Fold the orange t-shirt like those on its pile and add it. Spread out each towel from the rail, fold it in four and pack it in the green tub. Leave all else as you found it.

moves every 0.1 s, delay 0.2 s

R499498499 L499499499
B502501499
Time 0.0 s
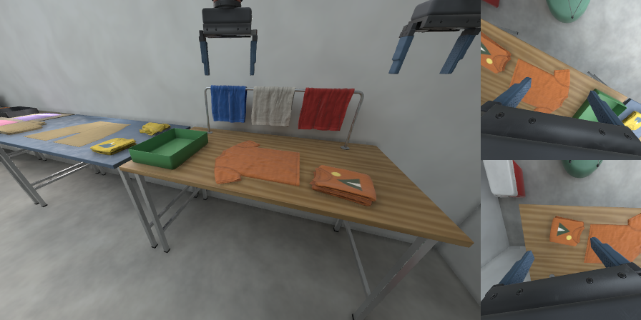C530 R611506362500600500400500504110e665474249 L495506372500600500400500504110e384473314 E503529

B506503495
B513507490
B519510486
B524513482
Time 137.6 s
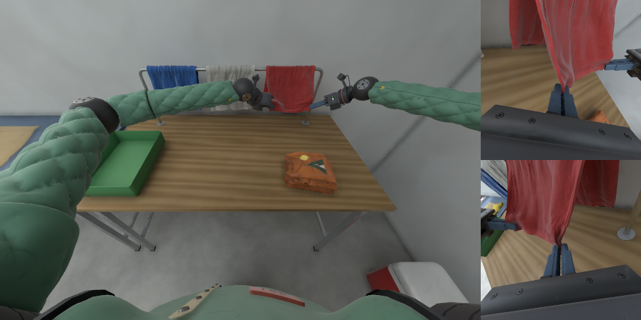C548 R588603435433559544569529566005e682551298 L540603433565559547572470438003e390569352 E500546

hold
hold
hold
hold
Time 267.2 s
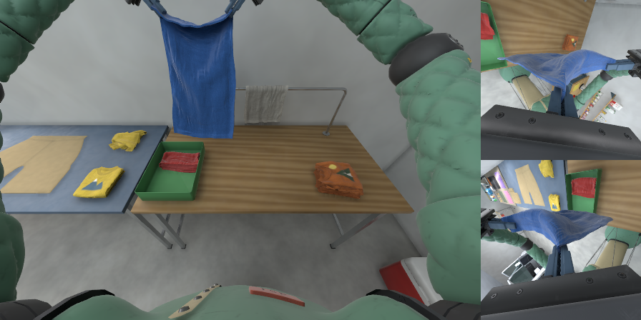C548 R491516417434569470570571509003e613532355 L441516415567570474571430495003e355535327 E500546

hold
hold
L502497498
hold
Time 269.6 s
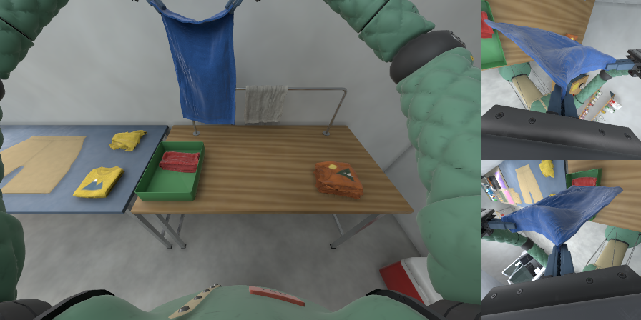C548 R492514416434569470570571509003e612531354 L442514415567569473571430496003e356534327 E500546

hold
hold
hold
hold
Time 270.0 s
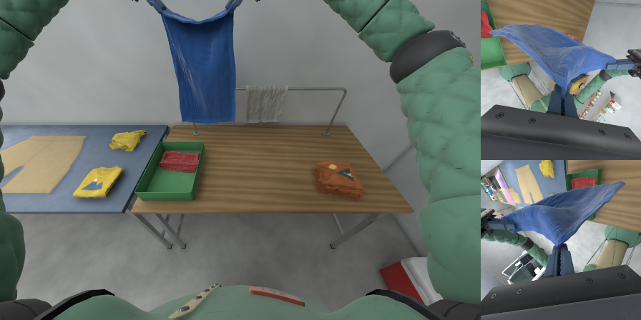C548 R492514416434569470570571509003e612531354 L442514415567569473571430496003e356534327 E500546

hold
hold
hold
hold
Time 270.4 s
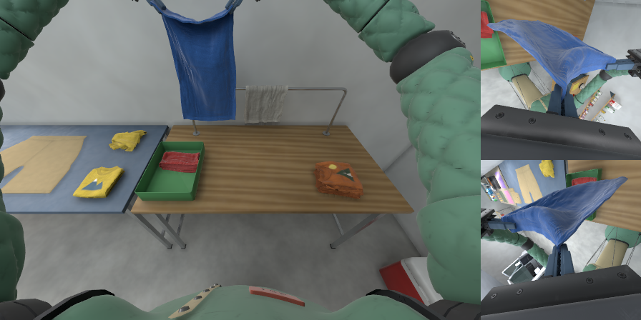C548 R492514416434569470570571509003e612531354 L442514415567569473571430496003e356534327 E500546

hold
hold
hold
hold
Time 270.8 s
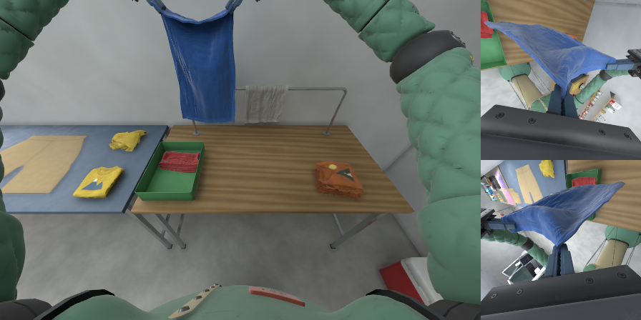C548 R492514416434569470570571509003e612531354 L442514415567569473571430496003e356534327 E500546

hold
hold
hold
hold
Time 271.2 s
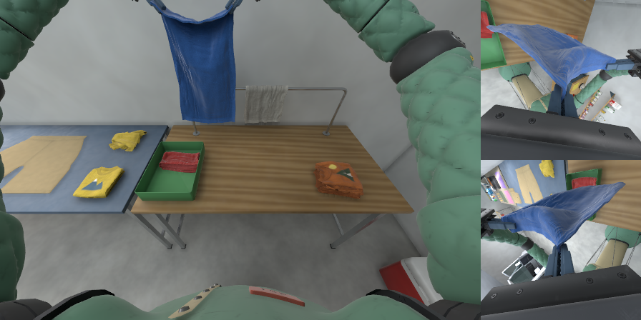C548 R492514416434569470570571509003e612531354 L442514415567569473571430496003e356534327 E500546

hold
hold
hold
hold
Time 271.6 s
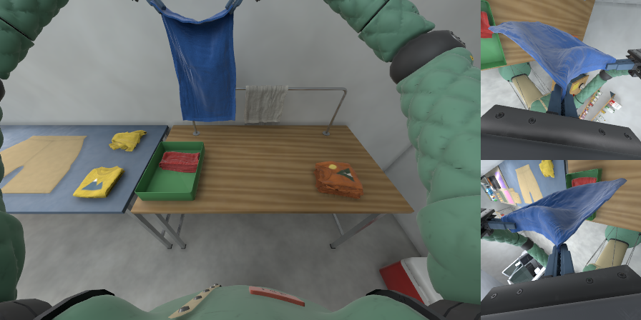C548 R492514416434569470570571509003e612531354 L442514415567569473571430496003e356534327 E500546

hold
hold
hold
hold
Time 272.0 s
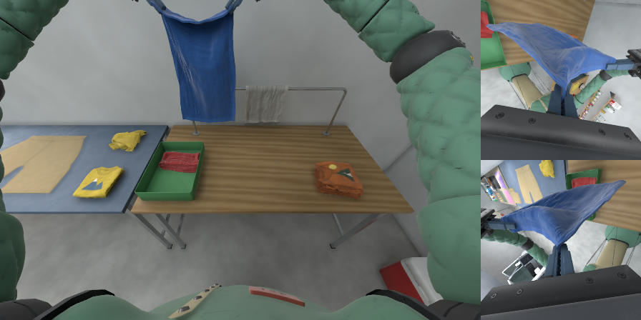C548 R492514416434569470570571509003e612531354 L442514415567569473571430496003e356534327 E500546

hold
hold
hold
hold
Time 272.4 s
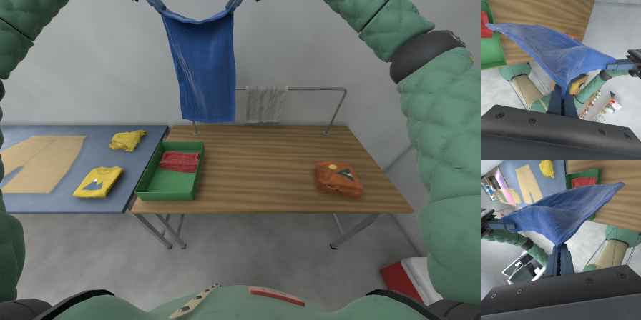C548 R492514416434569470570571509003e612531354 L442514415567569473571430496003e356534327 E500546

hold
hold
hold
hold
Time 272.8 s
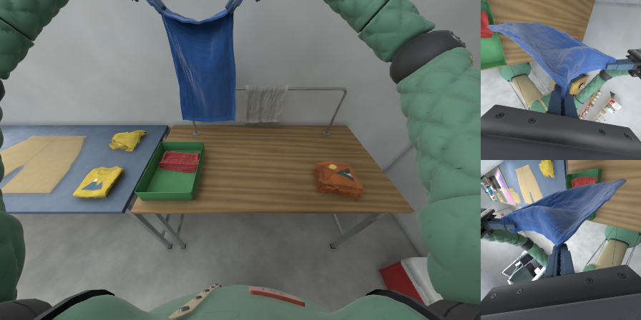C548 R492514416434569470570571509003e612531354 L442514415567569473571430496003e356534327 E500546

hold
hold
hold
hold
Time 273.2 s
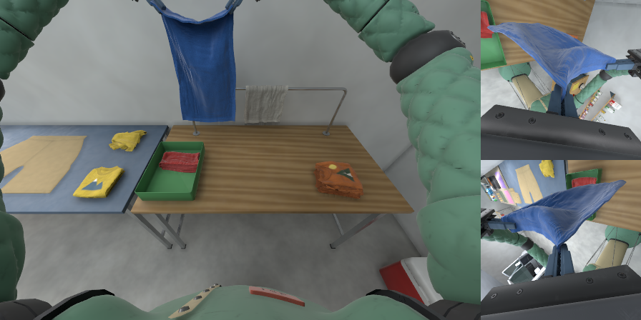C548 R492514416434569470570571509003e612531354 L442514415567569473571430496003e356534327 E500546

hold
hold
hold
R508501501499500500500 L508501502
R516505505 L516504505
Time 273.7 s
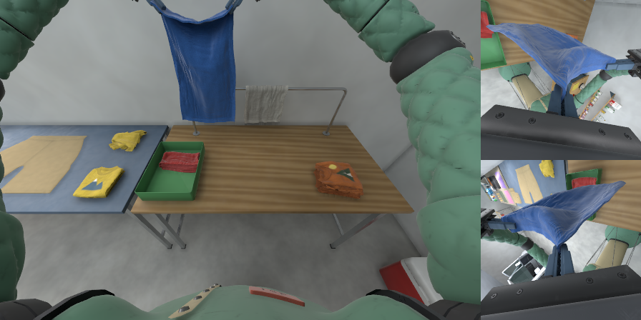C548 R492514416434569470570571509003e612531354 L442514415567569473571430496003e356534327 E500546

R525508509499501500500 L524508509499500500500
R530510512 L528510512
R531512513498500500500 L530511513498500500500
R528512513 L528511513
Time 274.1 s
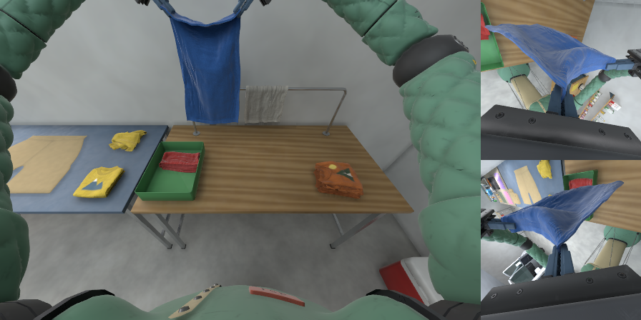C548 R499517420434569470571570507003e615533354 L449517419567569473571430496003e360534331 E500546

R525511512499500500500 L526512512
R525511512499500500500 L525512512499500500500
R526512512 L524511512
R525512513499500500500 L524512513499499500500
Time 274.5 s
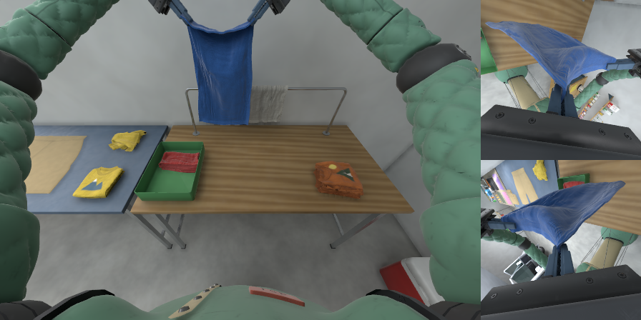C548 R511523426434568468570571506003e619536352 L460523425567569471571430497003e367536337 E500546

R524512514 L523513513499499500500
R522513513499500500500 L522513514499500500500
R522514514 L521513515499500500500
R520514515499500500500 L521513514
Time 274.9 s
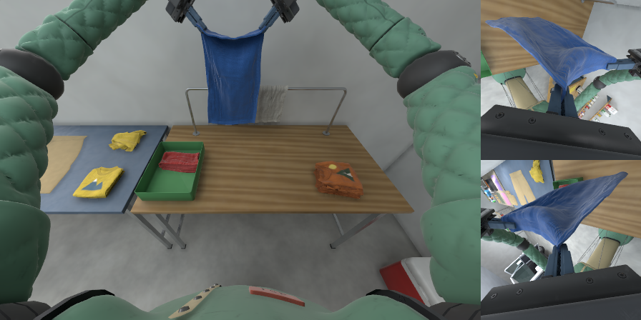C548 R521529433434568467570571505003e621539352 L470529432567568470571430499003e376538343 E500546

R520514516 L520514515
R519514516 L519514517499499500500
R520514517499501499500 L520514517
R519515517 L519515517
